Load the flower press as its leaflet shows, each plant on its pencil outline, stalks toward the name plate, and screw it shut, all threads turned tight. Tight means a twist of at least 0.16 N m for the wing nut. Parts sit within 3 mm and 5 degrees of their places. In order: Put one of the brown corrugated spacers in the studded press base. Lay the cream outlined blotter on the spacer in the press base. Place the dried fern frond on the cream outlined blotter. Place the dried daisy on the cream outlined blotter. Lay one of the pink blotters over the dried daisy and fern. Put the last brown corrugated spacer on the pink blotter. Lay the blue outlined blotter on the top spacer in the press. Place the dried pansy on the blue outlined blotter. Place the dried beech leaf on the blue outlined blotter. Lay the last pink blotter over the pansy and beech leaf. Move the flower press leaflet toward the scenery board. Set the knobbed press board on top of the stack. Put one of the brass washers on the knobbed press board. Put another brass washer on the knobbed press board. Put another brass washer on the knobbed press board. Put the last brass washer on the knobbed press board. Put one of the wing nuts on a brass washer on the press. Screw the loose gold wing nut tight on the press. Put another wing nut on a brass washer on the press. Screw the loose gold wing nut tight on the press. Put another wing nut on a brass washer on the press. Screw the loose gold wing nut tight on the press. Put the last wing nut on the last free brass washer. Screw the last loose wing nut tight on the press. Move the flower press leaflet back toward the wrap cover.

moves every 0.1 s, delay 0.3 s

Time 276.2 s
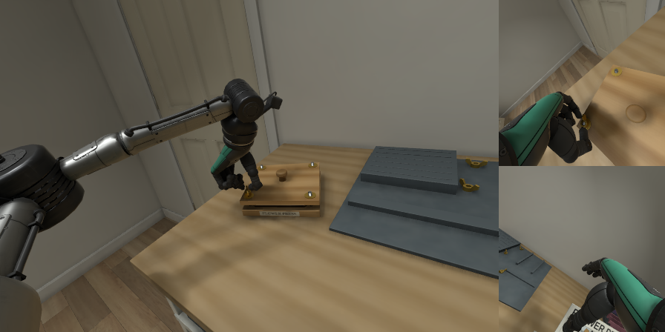C525 R609501233526591533556458571096t515488623i521606624m504606625r487607622l472604602e595532146 L481573361515598486572480433009t518470606i518435607m506456574r490460566l478461560e414528315 E539511

L500499500510547502500
L500499500511542501500
L500503499510517501500t499501500i500501500
L500504499509492501500
L500504499506485500500
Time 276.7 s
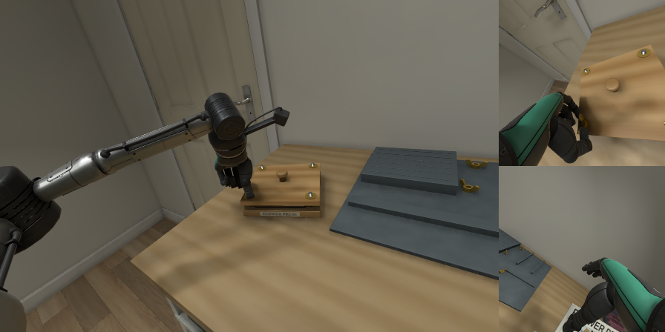C525 R610502233526591533556458571096t515488623i521606624m504606625r487607622l472604602e595533146 L481574361501599489506489401010t518470606i517435608m506456574r490460566l478461560e402534309 E539511

hold
Lt500499500
hold
hold
hold
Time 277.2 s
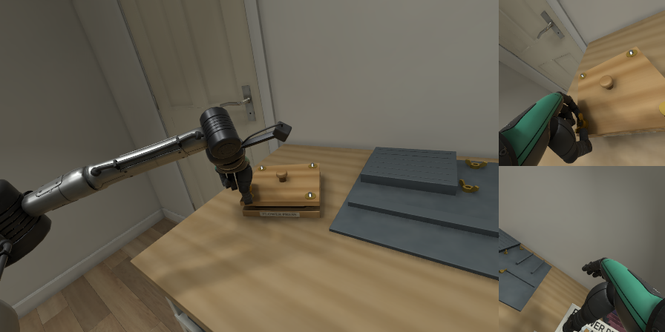C525 R610502233526591533556458571096t515488623i521606624m504606625r487607622l472604602e595533146 L481575361500600500509500400010t517471606i518436608m506456574r490460566l478461560e402534309 E539511

Lt500498500i500503500
L499499501500504500500t500495500i500505500
L499499501500523500500i501505500
L500500501500543500500t500499500i501505500
L499500501501547500500t500498498i501504498
L499500501501539500500t501489494i502512493m500500497r500500498l501499498
L500500500500533500500t501480489i504520487r500500497
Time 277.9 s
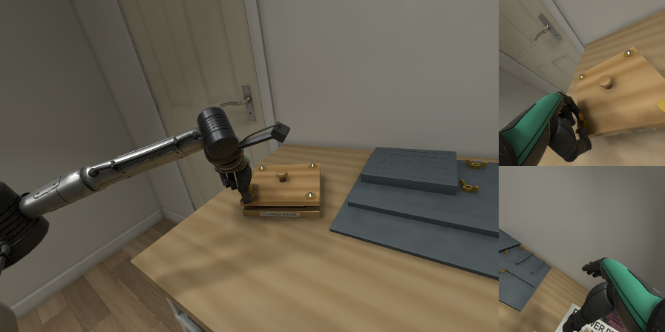C525 R610502233526591533556458571096t515488623i521606624m504606625r487607622l472604602e595533146 L480575362499600499490499401006t518468607i518439608m506456574r490460566l478461560e397537306 E539511

L501499500500531499500t501478488i505521486m500500497l501499497
L501498500500531499500m500500497r500500497l501500497
L501499500500529499500m500500497r500500497
L501499500500520500500i505521486m500500497l500500498
Lt498479487m500500497r500500497l500500498
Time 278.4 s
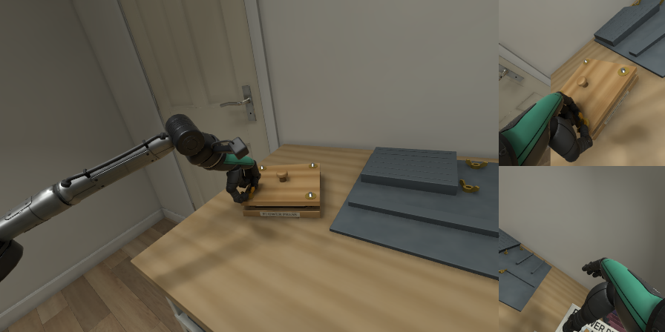C525 R610502233526591533556458571096t515488623i521606624m504606625r487607622l472604602e595533145 L481575362499600500433500426003t521466606i518441608m506456571r490460563l479460557e393540301 E539511

hold
Lt496479487m500500497r500499497l500499498
hold
L501499498500494500500t497489494i502512494m500500499r500500499l500500499
L501499498500482500500t500501500i500501500m500500502r500501501l500501501
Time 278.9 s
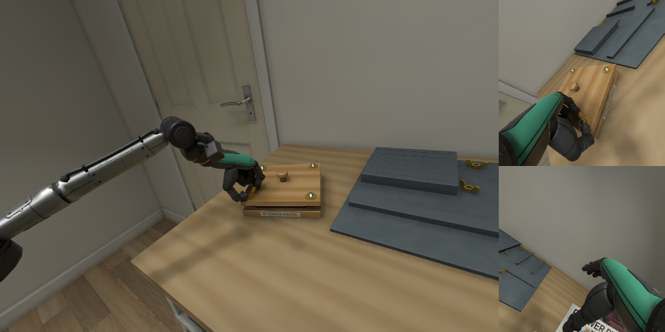C525 R610502233526591533556458571096t515488623i521606624m504606625r487607622l472604602e595533145 L481575363499600500418500442002t524465606i518441608m506456567r490460560l479460554e393540301 E539511

L501498498500475500500i500499500m500500502
L501497498500474500500t501502500
L501493499500479500500t501502500i500498499
L500488500500487500500t501503501i500497499
L500482500500493500500t497505500i499493499m500500503r500500502l501500502
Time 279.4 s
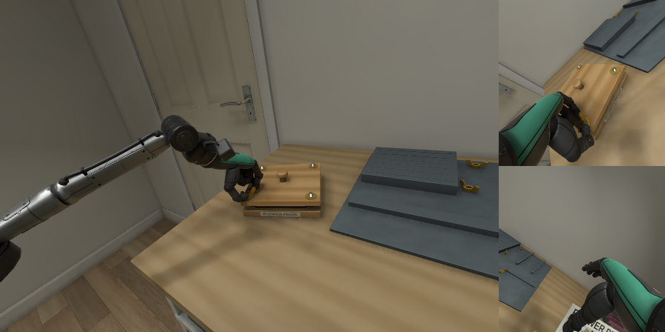C525 R610502233526591533556458571096t515488623i521606624m504606625r487607622l472604602e595533146 L481575362500600500434500425005t524467607i518440609m506456567r490461559l478460554e393540301 E539511

L499478499t495504500m500500505r500499504l500500503
L499480499t494503500i499497500m500500506r500500503
L499489500t496501500r500500502l500500503
L500497500r500500502
Lm500500501r500500502
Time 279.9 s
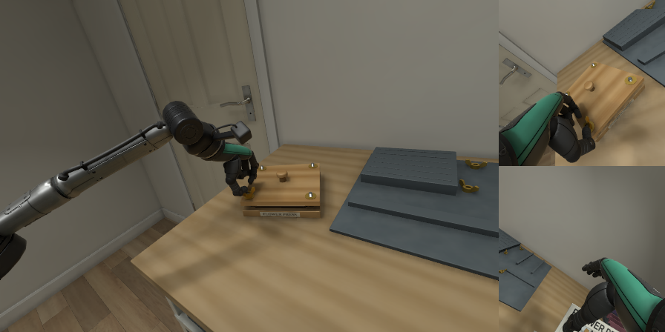C525 R610502233526591533556458571096t515488623i521606624m504606625r487607622l472604602e595533146 L481567362500600500448500414013t521472607i517433608m506456570r490460562l478461556e395539303 E539511

Lt499500500r500500502l501500501
L500498500l501500501
L500492500m500500501r500499501
L500487500
L500489500
L500495500
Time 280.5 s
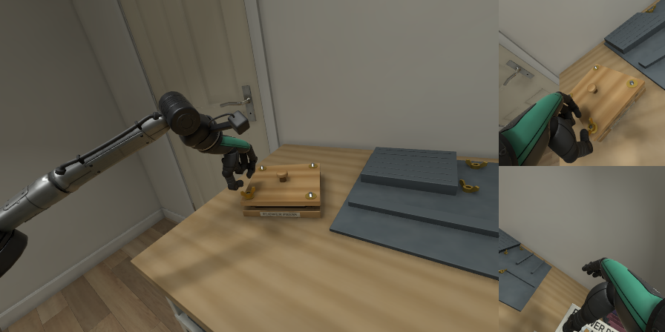C525 R610502233526591533556458571096t515488623i521606624m504606625r487607622l472604602e595533146 L481565362500600499448500414013t518473607i517433608m506456574r490460565l479461559e395538303 E539511

hold
hold
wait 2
B501503495
B505513481
B510526462
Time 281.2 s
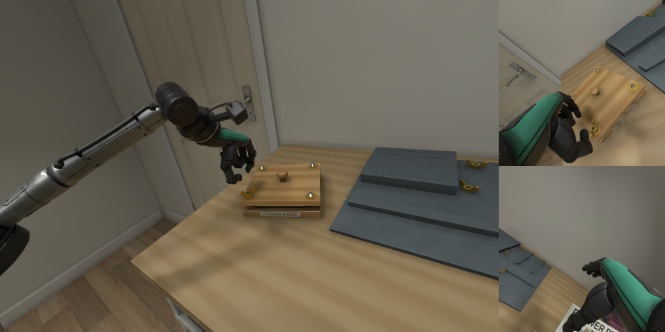C525 R610502233526591533556458571096t515488623i521606624m504606625r487607622l472604602e595533146 L481562362500600500448500414013t517473607i517433608m506457574r490460566l479461559e396537304 E539511

B515537447
L498503504500500500500 B517541441
B516539444
B512530456
B506517475
